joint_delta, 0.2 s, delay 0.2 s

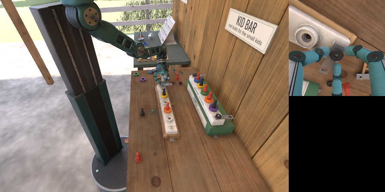R joints -86 42 36 -28 -106 -46, 157 454 77, 0 1 -100, -66 75 1, 36, tips 0 -26 152, 23 13 152, -23 13 152. Torso joints 840. Base. Camera 681 -364 747, -51 58 -64, 78 62 -5

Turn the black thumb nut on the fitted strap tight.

R472346783379682016501t500500500i500500500m500500500
